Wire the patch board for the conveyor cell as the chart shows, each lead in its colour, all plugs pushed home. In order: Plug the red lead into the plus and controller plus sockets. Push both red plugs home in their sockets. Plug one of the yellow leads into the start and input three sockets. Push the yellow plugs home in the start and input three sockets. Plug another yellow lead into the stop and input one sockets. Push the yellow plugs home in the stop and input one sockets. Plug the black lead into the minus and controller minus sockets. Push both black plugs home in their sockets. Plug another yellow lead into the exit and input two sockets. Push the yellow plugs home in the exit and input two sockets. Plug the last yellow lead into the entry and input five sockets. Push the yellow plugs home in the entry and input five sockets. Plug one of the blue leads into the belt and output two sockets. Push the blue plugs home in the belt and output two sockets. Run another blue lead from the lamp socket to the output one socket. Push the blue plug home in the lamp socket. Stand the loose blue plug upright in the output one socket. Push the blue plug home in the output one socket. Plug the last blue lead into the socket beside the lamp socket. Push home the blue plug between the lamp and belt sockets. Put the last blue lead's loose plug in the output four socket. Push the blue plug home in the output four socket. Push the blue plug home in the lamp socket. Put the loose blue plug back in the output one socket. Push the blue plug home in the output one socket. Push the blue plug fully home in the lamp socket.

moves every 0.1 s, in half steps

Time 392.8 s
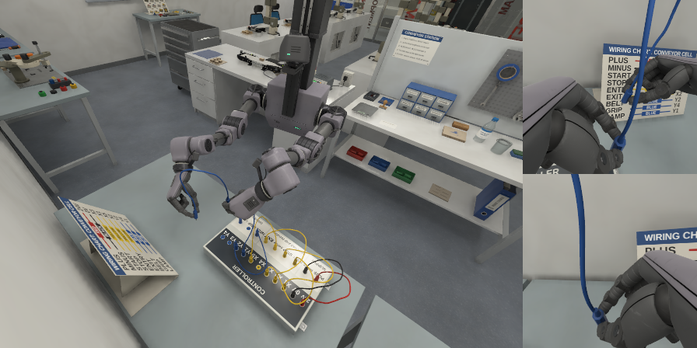C543 R459661367557570457433510427000t513536624i521558626m505544566r488542559l473539553e483647478 L489655374454571554562482576001t513466624i521442626m505456567r488458559l472461554e559643436

B499522505
B500511502
Lt502496500i500506498
hold
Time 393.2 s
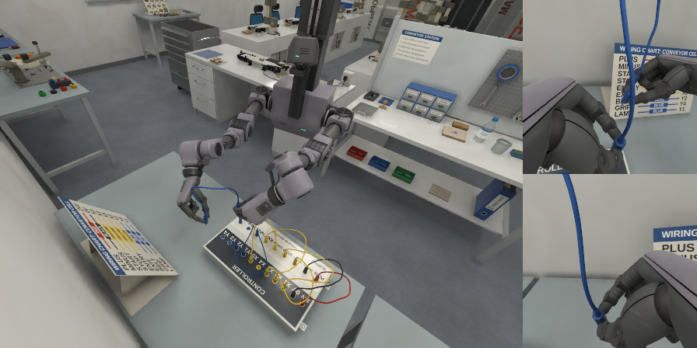C543 R466661364557570457433510426000t513536624i521558626m505544566r488542559l473539553e489647474 L495655371454571553561482577001t513466624i521443626m505456567r488458559l472461554e566643434

hold
hold
hold
hold
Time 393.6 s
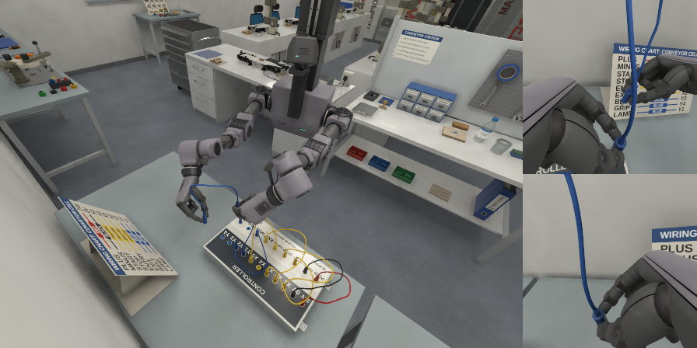C543 R465661364557570457433510426000t513536624i521558626m505544566r488542559l473539553e489647474 L495655371454571553561482577002t514466625i521443626m505456567r488458559l472461554e565643434

hold
hold
hold
hold
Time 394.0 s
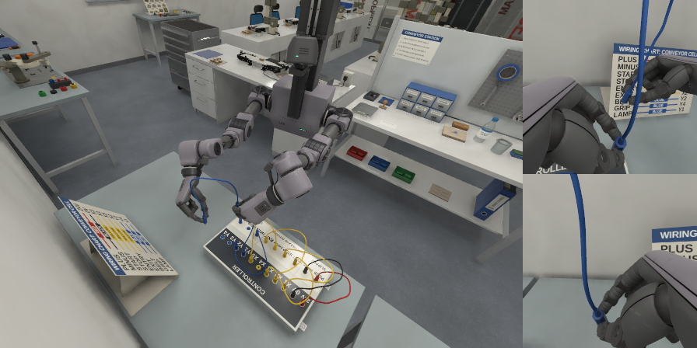C543 R465661364557570457433510426000t513536624i521558626m505544566r488542559l473539553e489647474 L495655371454571553561482577002t514466625i521443626m505456567r488458559l472461554e565643434

hold
hold
Lt501495498i500504498
hold
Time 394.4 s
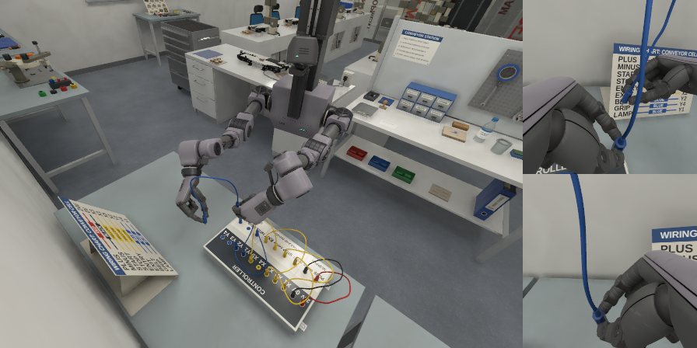C543 R465661364557570457433510426000t513536624i521558626m505544566r488542559l473539553e489647474 L495655371454571553561482577002t514466625i521443625m505456567r488458559l472461554e565643434

hold
R501518504500498500500 L502520506500502500500
R505538511502494499500t501505499i500494498 L504544514500508500500t501494498i500506498m500500499
R511562527504484499500t501507498i500493497r500500499 L510570529499516498500t501492498i499507498r500500499l500500499
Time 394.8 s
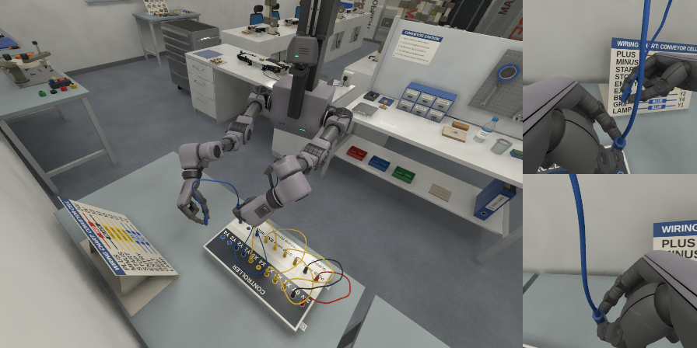C543 R466666365559570460435511424000t513536624i521558625m505544566r488542559l473539553e489652474 L495661373456571555564482575001t513466624i521443625m505456567r488458559l472461554e565649434

R516570538506476501500t501506498m500501499l500500499 L515578540499522498500t501493498m500499498
R516578542506474501500t501508498i499492497 L518586548499526498500r500499498
R519576543504474499500t502509497i499491497m500501498r500500498l500501498 L519586550499528498500t502491498i499509497m500499498l500499499
R519576543506474498500t502511497i499490497m500500498r500501498 L518584548499528498500t502490497i499510496m500500498
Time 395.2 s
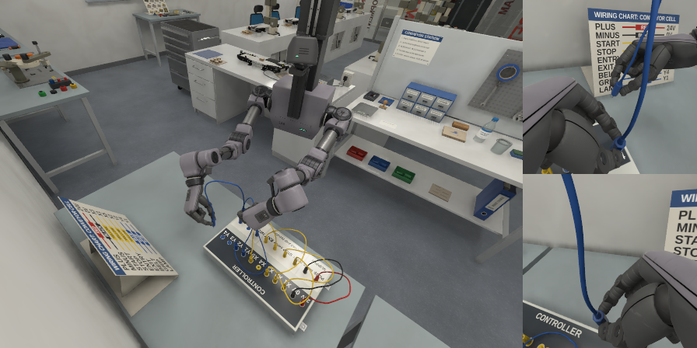C543 R469680373564572471448512416000t511536624i521557625m505545565r488542558l472539552e488667477 L499676381465572560574482564001t513465624i521443625m505455565r488457557l472460552e566667436

R517578544507472500500t503509498i499492497 L518586548499528498500t503488496i499512495r500500499l500499499
R519576543506472501500t503507499i499493498m500500499 L518584548498528497500t504486496i499513495l500500499
R518576541506474501500t504506499i500494498 L517586547498526497500t504491498i500508497m500500499
R512584528504482499500 L512592533501518497500t503493499i499506498
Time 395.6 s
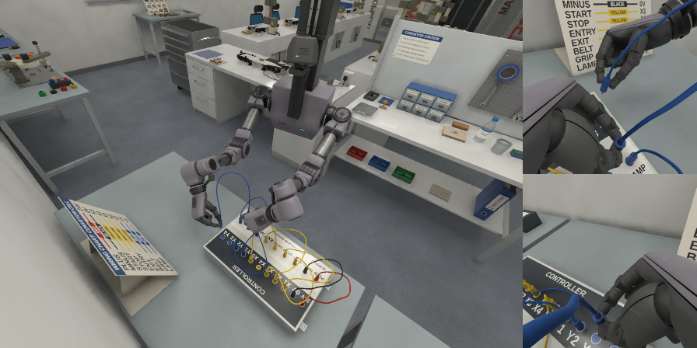C543 R474698384567573488466516407000t512536624i521557625m505545563r488543556l472540551e487678481 L503696392480574564586482548001t513465624i521444625m505455563r488457556l472460551e567681441

R504584514m500500501r500500501 L507596517502510499500m500500501
R502574503502498499500 L501582504t503493498r500500501
R502558499t502508497i499492497 L500564500t503492497i499507497l500500501
R499540498i499493497 L499544498t503490497i499509497
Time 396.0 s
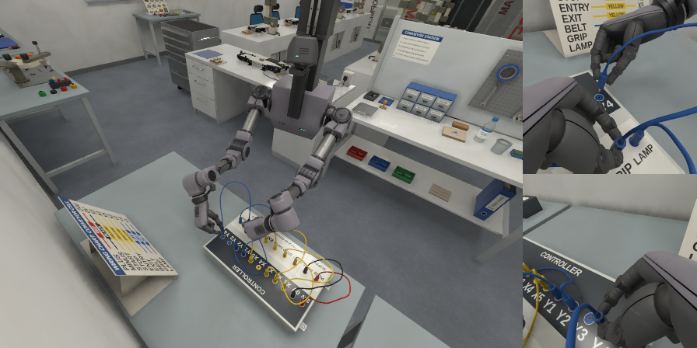C543 R474712385568573491468517407000t512536624i521557625m505545564r488543557l472540551e487683483 L504711394482573565587481545001t513465624i521443625m505455564r488457557l472460552e568687444

R498528501t502506498 L500530500t503492498i500507498
R500514500 L500516500
Ri500494498r500499500l500500501
hold
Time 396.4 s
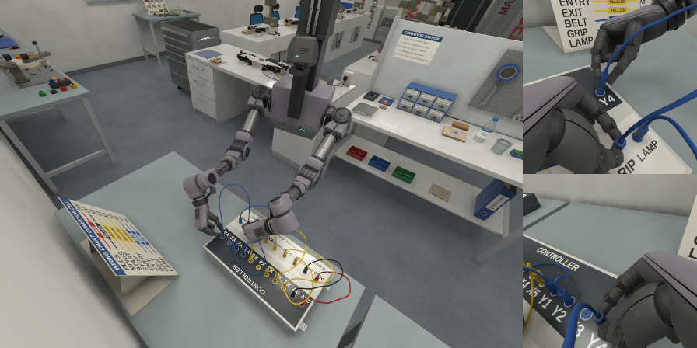C543 R474715385568573490468517407000t512536624i521557625m505545564r488543557l472540552e487684483 L504714394482574565587481545001t513465624i521443626m505455564r488457557l472460552e569688444

hold
hold
hold
L498500501
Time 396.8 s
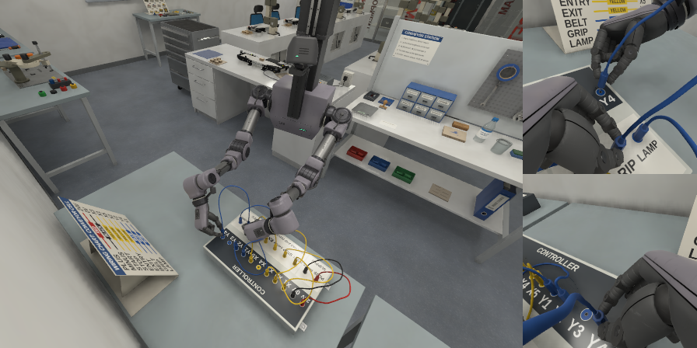C543 R474714385568573490468517407000t512536624i521557625m505545564r488542557l472540552e488684483 L504714394482574565587481545001t513465624i521443626m505455564r488457557l472460552e569688444

hold
L498500501
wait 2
R499500503
R498500504 L499500503
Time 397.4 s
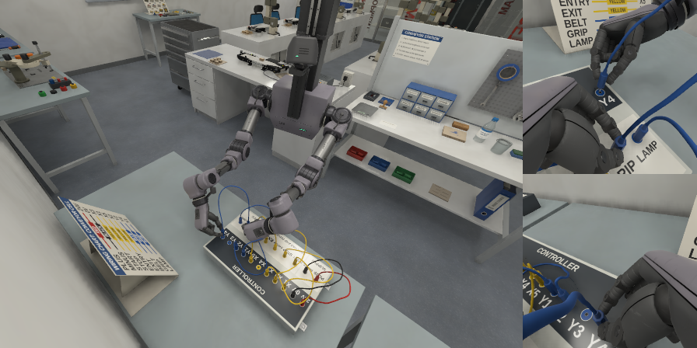C543 R474714385568573490468517407000t512536624i521557625m505545564r488542557l472540552e488684484 L504714394482574565587481545001t513465624i521443626m505455564r488457557l472460552e569688444

R498502504 L499502503
R499502503 L501504502
R498504501 L500504500
R500506500 L500506500
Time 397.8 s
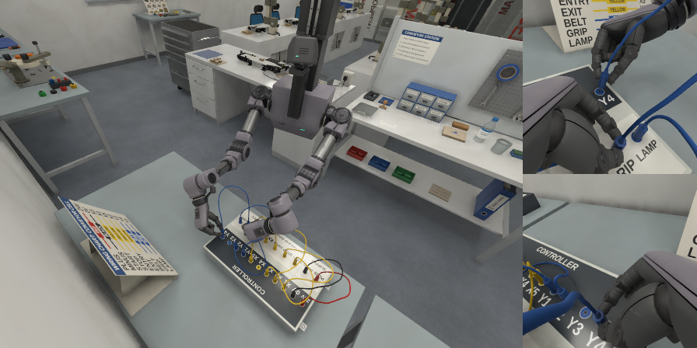C543 R474715385568573490468517407000t512536624i521557625m505545564r488542557l472540552e487685484 L504715394482574565587481545001t513465624i521443626m505455564r488457557l472460552e569689445

R500508500 L500508500
R500508500 L500508500
R500506500
L500502500
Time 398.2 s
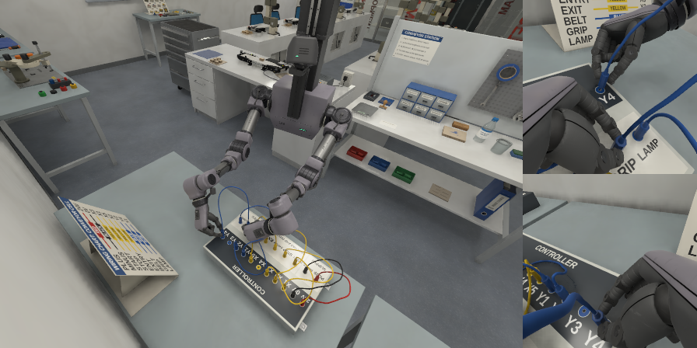C543 R474716385568573490468517407000t512536624i521557625m505545564r488542557l472540552e487685484 L504716394482574565587481545001t514465624i521443626m505455564r488457557l472460552e569689445

Li499508497
hold
Lt502492498i499509497
Li500508497
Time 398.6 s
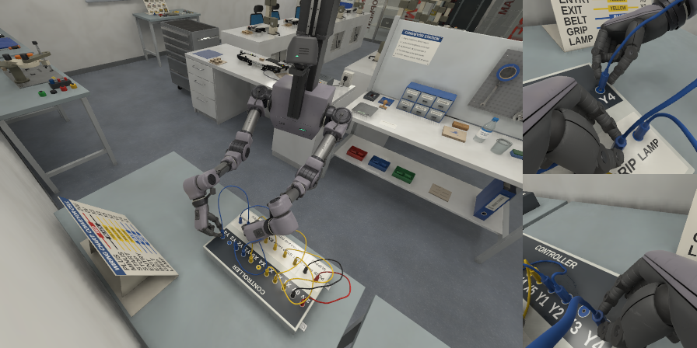C543 R474716385568573490468517407000t512536624i521557625m505545564r488542557l472540552e487685484 L504716394482574565587481545001t514466624i521443626m505455564r488457557l472460552e569689445

Rt503507498
Lt502490497i499510496
R502502499 L501504502t502491497i499508497r500500499
R501506497 L503508501t502491498
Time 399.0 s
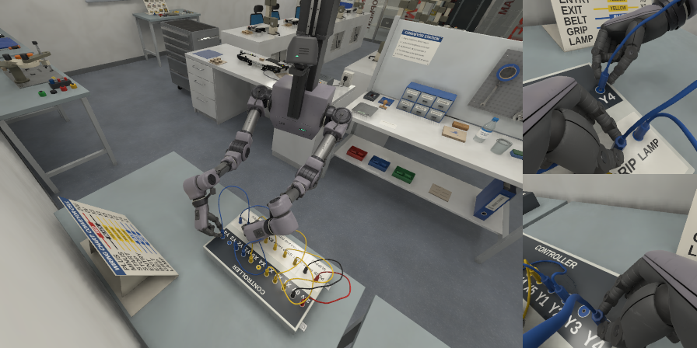C543 R474716385568573490468517407000t513536624i521557625m505545564r488542557l472540552e487685484 L504716394482574565587481545001t514466624i521443625m505455564r488457557l472460552e569689445

R501506497 L503508501t502490497i499510497m500500499l500500499
R500508500t502509498i499492497m500500499r500501499l500500499 L503510501t502488497i499511496
R502508503t502511497i499490496 L502510503t503486496i499513495
R502508503t502513496i499488495 L502510503t503484495i499515494
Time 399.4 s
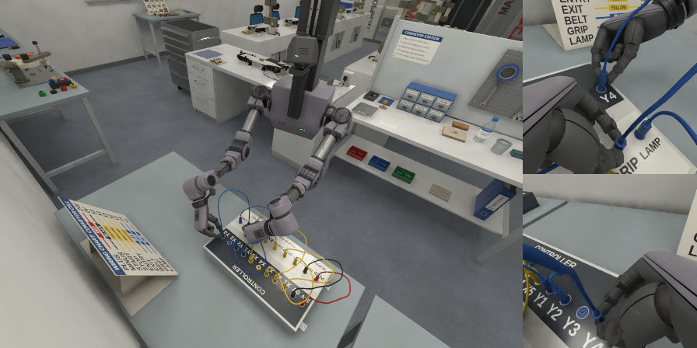C543 R474717384568573490468517407000t514537624i521556625m505545564r488543556l472540552e487684484 L504717394482574565587481545001t513466624i521444625m505455563r488457556l472460551e569689445

R504508502t502514495i499487495 L501508504t503482494i498516493
R503504501t502505498i500497499m500500499l500500499 L501508502i498517493
Rt502501500i500500501
Rt501496502i500505503m500499511r500497510l501498508 Lt504482494
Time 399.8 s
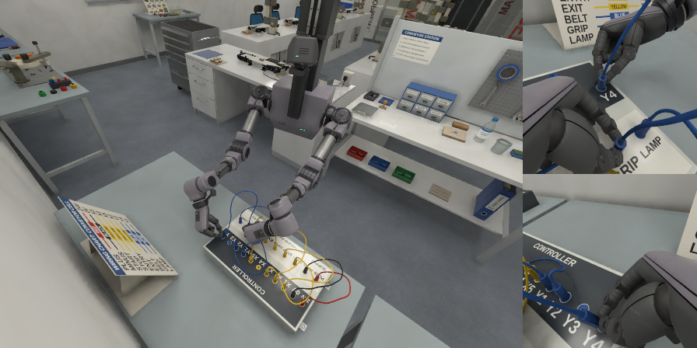C543 R474718385568573490468517407000t514542622i521551623m505545563r488543556l472540551e488685484 L504717394482574565587481545000t513465624i521445625m505455563r488457556l472460551e569689445

R500498500t501499502i500501502 L499504503
R499496498t501501501i500498501 L499502503
Rt500503500i499495500
Rt501506498i500494498r500500499 L500502500
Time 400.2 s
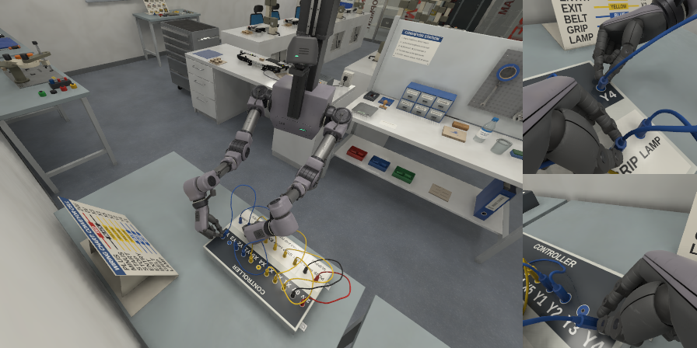C543 R474718384568573490468517407000t515541624i521553626m505544574r489540566l473538559e487684484 L504717394482574565587481545000t513465624i521445625m505455563r488457556l472460551e569689445

Rt501513495i499487494m500500497r500500497l500500498
Rt502519493i498482492
Rt503516494i499484493m500500497r500500497l500500497
Rt504516494i499484493m500500497r500500497l500500498 L500500500
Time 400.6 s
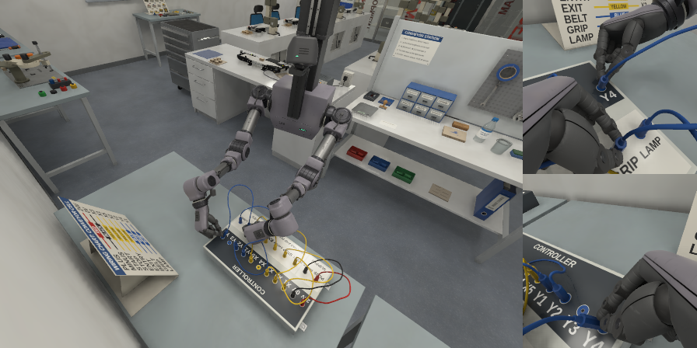C543 R474718384568573490468517407000t513544623i521550625m505544571r489540563l473538557e487684484 L504717394482574565587481545000t513465624i521445625m505455563r488457556l472460551e569689444

Rt504515494m500500497l500500498
Rt504514494i499485493m500500497r500500497l500500498
Ri499486493m500500497r500501497l500500498
Rt504514494m500500497l500501498
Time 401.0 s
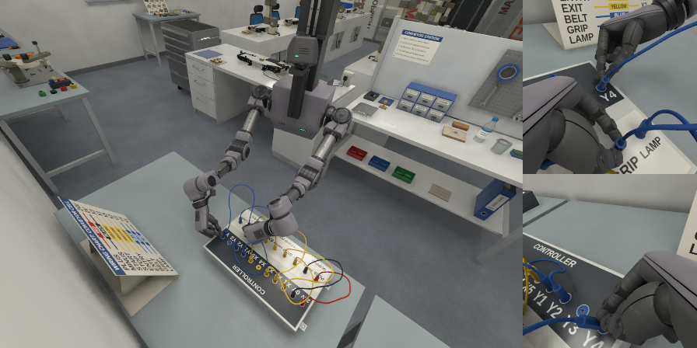C543 R474718385568573490468517407000t512544623i521549625m505544567r489540559l473538554e487684484 L504717394482574565587481545000t512465624i521445625m505455563r488457556l472460551e569689444

Rt503509496i499491496m500500497r500501498l500501498 Lt504486496i499512495
Rt503511496i499489495m500500497r500501498l500501498 Lt503491498i499508497
Rt504513495i499487494m500501498l500501498
Rt504515494i499485493m500501498r500501499
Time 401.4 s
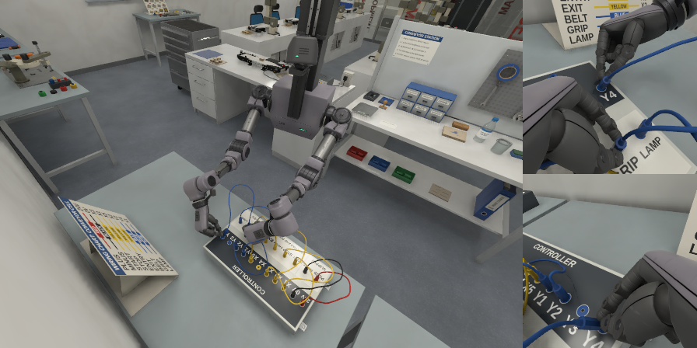C543 R474718384568573490468517407000t512544623i521550625m505544564r488542557l473539552e487684484 L504717394482574565587481545001t513466625i521444626m505455563r488457556l472460551e569689444

Rr500501499l500501499 Lt503490497
Rt505515495i499485493
Rt504512496i499488495m500500499r500501499l500501499
Rt503503499i500497499m500501498r500501498l500501498
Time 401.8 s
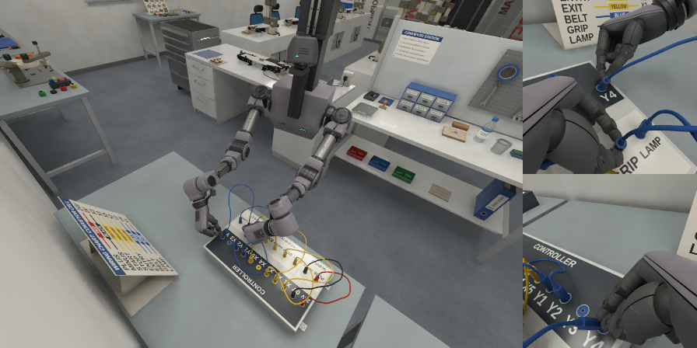C543 R474718385568573490468517407000t512545623i521549625m505545562r488543556l472540551e487684484 L504717394482574565587481545001t513466625i521444626m505455563r488457556l472460551e569689444

Rt503500499i500499499m500500501r500500501l500500501
Ri500498499m500499503r500499503l500499503
Rt502502499m500499505r500498504l500498504
Rm500499504r500499503
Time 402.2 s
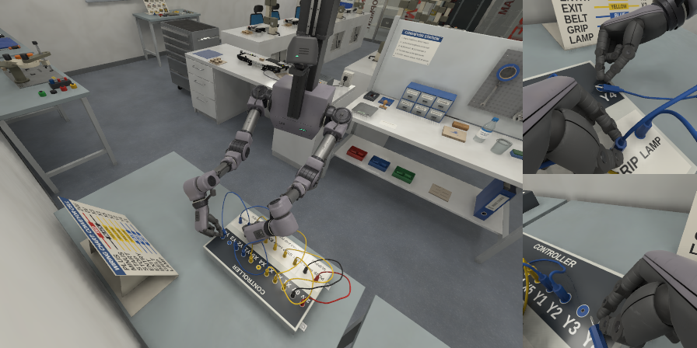C543 R474718384568573490468517407000t513542623i521551625m505544565r488542558l472540553e487684484 L504717394482574565587481545001t513466624i521444626m505455563r488457556l472460551e569689444

Rr500499502
Ri500498499m500500502l500500501
Rm500500501r500500501
Rr500500501
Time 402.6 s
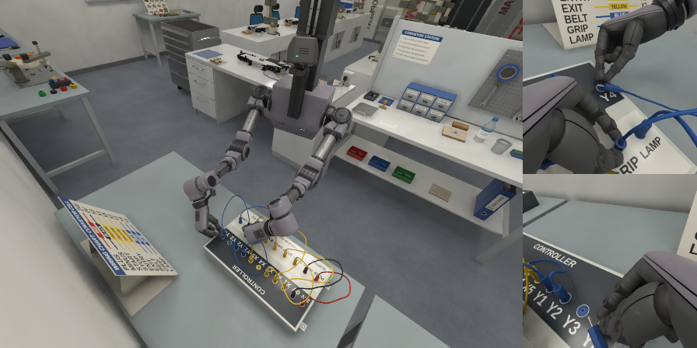C543 R474718384568573490468517407000t513542623i521551625m505544568r488541560l473539554e487684484 L504717394482574565587481545001t513466624i521444626m505455563r488457556l472460551e569689444

hold
hold
hold
hold
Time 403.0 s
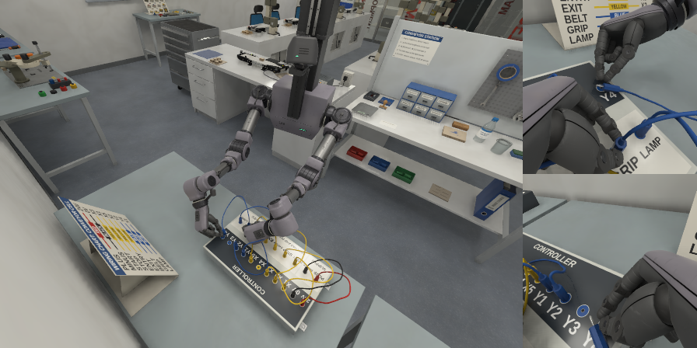C543 R474718384568573490468517407000t513542623i521551625m505544568r488541560l473539554e487684484 L504717394482574565587481545001t513466624i521444626m505455563r488457556l472460551e569689444

Lt503491498i500507498m500500501r500500501l500501501
Rt501502499 Lt503496499i500502499m500501505r500501504l500502504
Lt502502500i500495500m500499507r500501506l501502506
Lt502505500i501493500m500499507r500501505l501502506
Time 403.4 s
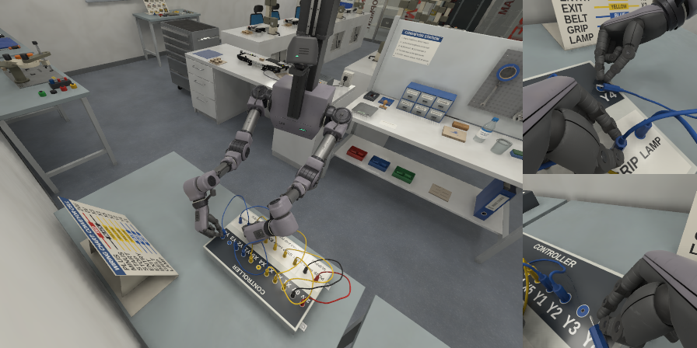C543 R474718384568573490468517407000t513542623i521551625m505544568r488541560l473539554e487684484 L504717394482574565587481545002t514466625i521442626m505456568r488458560l473462555e569689444

Lt501505500i500493500m500500506r500501505l500501505
Li500496500m500501504r500501504
Li500499500m500501503
hold
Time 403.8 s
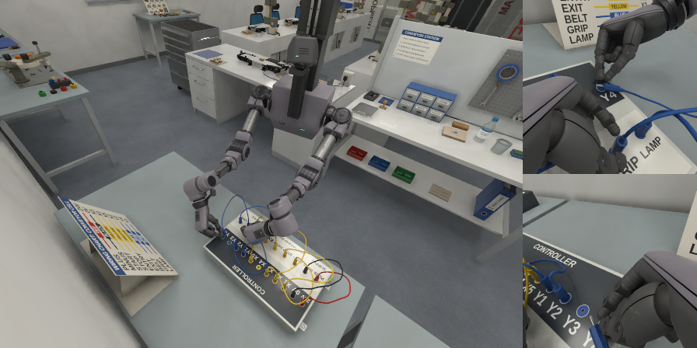C543 R474718384568573490468517407000t513542623i521551625m505544568r488541560l473539554e487684484 L504717394482574565587481545010t515471625i522436626m505456573r489460565l473463559e569689444

hold
hold
L501496502
L499492503
L501492504
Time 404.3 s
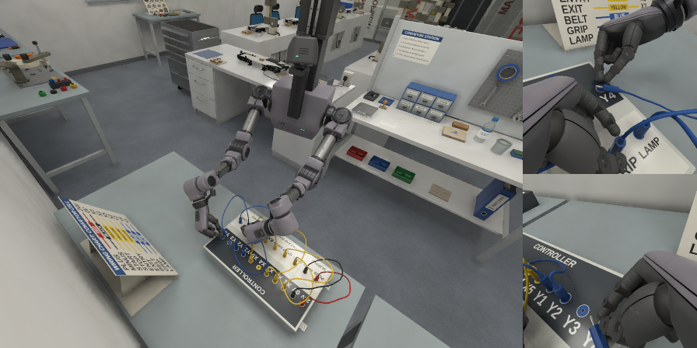C543 R474718384568573490468517407000t513542623i521551625m505544568r488541560l473539554e487684484 L504716394482574565587481546010t515471625i522436626m505456574r489460566l473463559e569689445

L499494503
hold
hold
hold
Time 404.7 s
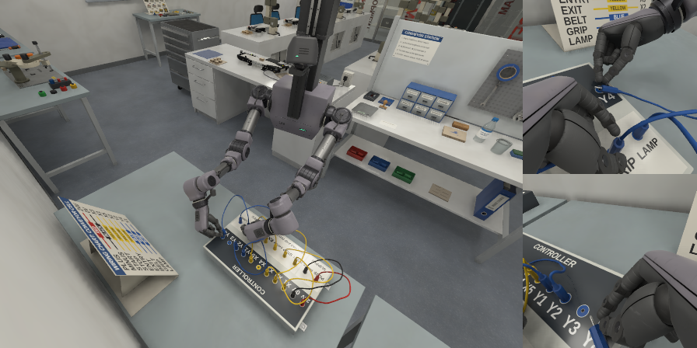C543 R474718384568573490468517407000t513542623i521551625m505544568r488541560l473539554e487684484 L504716394482574565587481545010t515471625i522436626m505456574r489460566l473463559e569689445

L498490501
L497482502t500497500i500503500
L497484502t500494500i499506500
hold
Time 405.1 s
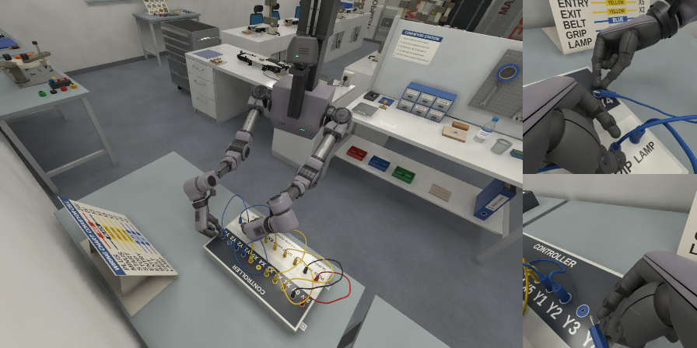C543 R474718384568573490468517407000t513542623i521551625m505544568r488541560l473539554e487684484 L504713394482574565587481545004t515467625i522440626m505456574r489460566l473463560e568689445

Lt500495500i499506500
L500500500t500495500i499506500
Lt500495500i499507500
Lt500499500i499507499
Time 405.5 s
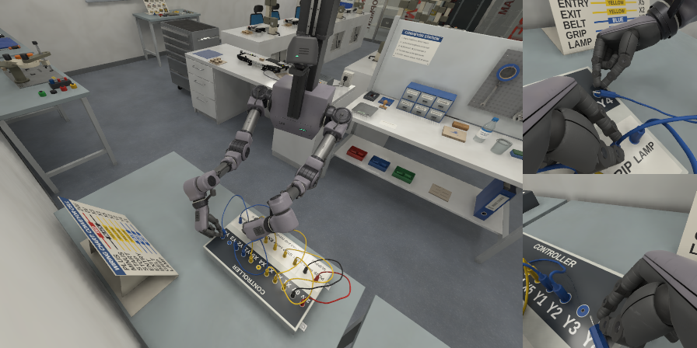C543 R474718384568573490468517407000t513542623i521551625m505544568r488541560l473539554e487684484 L504713394482574565587481545000t515464625i521445627m505456574r489460566l473463560e568688445

Lt500496499
Lt501490497i499511496m500500498r500500499l500500499
Lt502484495i499514494m500500497r500500497l500500497
Lt502483494i499515493m500500497
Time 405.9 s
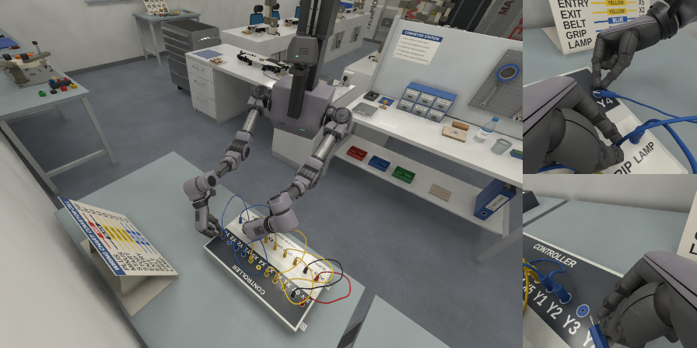C543 R474718384568573490468517407000t513542623i521551625m505544568r488541560l473539554e487684484 L504713394482574565587481545000t514463625i521448626m505456572r489460564l473463558e568688445

L503506501m500500497r500500497
L503512501i499515494m500500497r500500497l500500498
L504516502t503483494i499516493m500500497l500500498
L503520505m500500497r500500497l500500498
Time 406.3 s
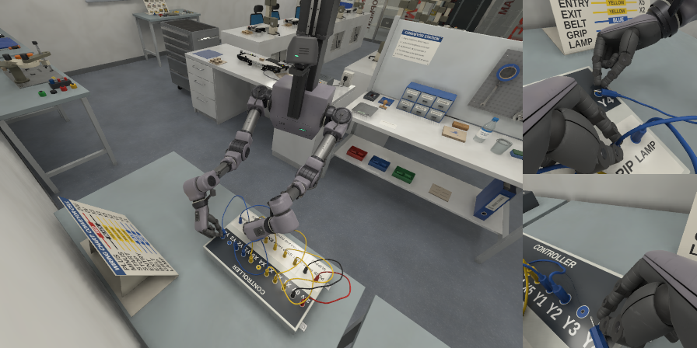C543 R474718384568573490468517407000t513542623i521551625m505544568r488541560l473539554e487684484 L504714394482574565587482545000t514463625i521448626m505456569r489460560l473463555e569689445

L504520507m500500497l500500498
L504522507m500500497r500499497l500499498
L503518508
L502516506m500500497r500499498l500499498
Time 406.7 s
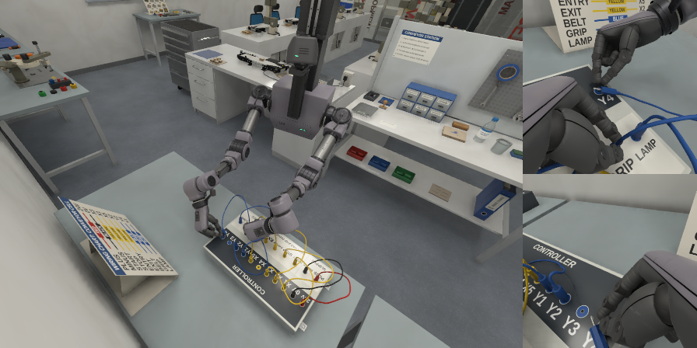C543 R474718384568573490468517407000t513542623i521551625m505544568r488541560l473539554e487684484 L504715394481574565587482546000t514463625i521448626m505456565r488459557l473462553e569690445

L500516507
L499516506
L501516504m500499499r500499499l500499499
L502516503
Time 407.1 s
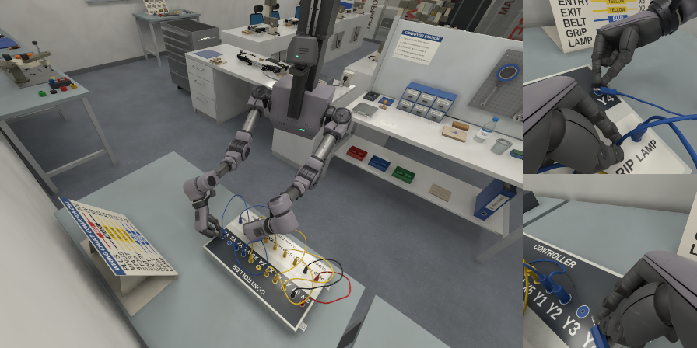C543 R474718384568573490468517407000t513542623i521551625m505544568r488541560l473539554e487684484 L504715394482574565587482545000t515463625i521448626m505456563r488458556l473461552e569689445

hold
L505514504
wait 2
L505514504
hold
Lt502483494l500499500
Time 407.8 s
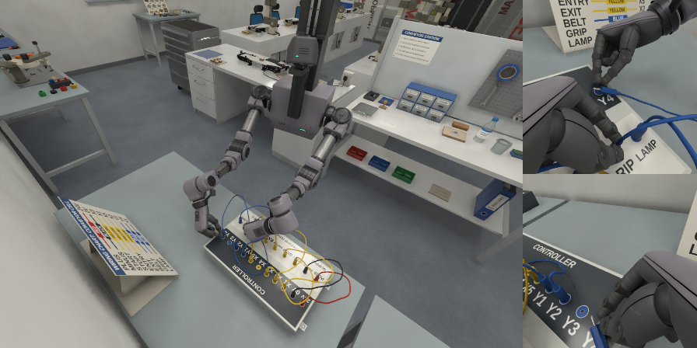C543 R474718384568573490468517407000t513542623i521551625m505544568r488541560l473539554e487684484 L504715394481574565587482545000t515463625i521448626m505455563r488457556l472461551e569690445

L505508504t501489496i499509496m500501502r500501502l500500502
R501500502 L505502504t500500499i500497499m500501506r500501505l500501504
L505500504t500508500i501489500m500503509r500500507l501503506
R499496503 L506498501t501511500i501488499m500501508r500500507l501502506
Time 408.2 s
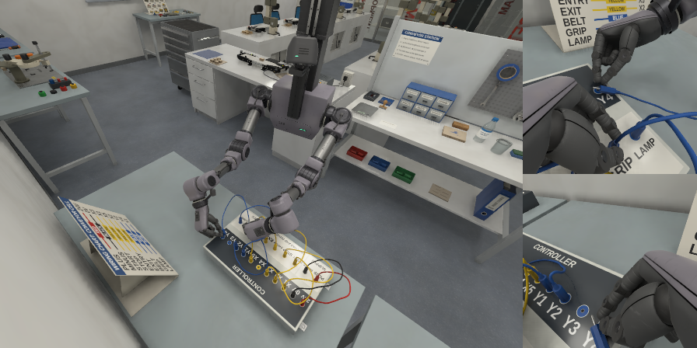C543 R474718384568573490468517407000t513542623i521551625m505544568r488541560l473539554e487684484 L504715395482574565587481545000t515464624i521444626m505457568r488458560l473462555e569690445

R493490504 L508490497i501489500m500500506r500501505
R486482507 L513480494t500504500i500495500r500502504l500500503
R476466514501500504500 L524464489i500499500
R468452521501500509500 L535448484498498501500i500501500
